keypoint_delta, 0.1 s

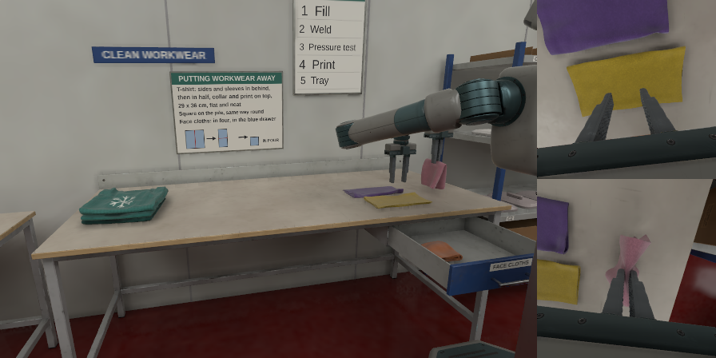R 830 326 1610, 0 100 1, 98 0 21, 9. L 583 378 1448, 0 100 -1, 98 1 20, 49. Base. Camera 1285, 0 24 97, 100 2 0

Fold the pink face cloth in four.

R496499449505500500497500498 L500500500 B500500500
